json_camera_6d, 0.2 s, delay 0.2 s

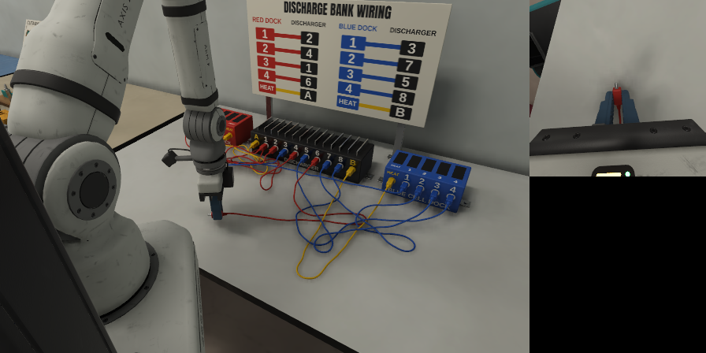R -109 82 821, 4 83 55, -1 -55 83, 12. Base. Camera 1316, -4 -83 -56
{"arm": {"position": [-0.109, 0.082, 0.821], "rotation": [-0.999, 0.043, 0.011, -0.015, -0.552, 0.834], "gripper": 0.012}, "base": [0.000, 0.000, 0.000]}

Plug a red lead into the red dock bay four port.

{"arm": {"position": [-0.121, 0.003, 0.856], "rotation": [-0.903, -0.206, 0.377, 0.427, -0.516, 0.742], "gripper": 0.000}, "base": [0.000, 0.000, 0.000]}
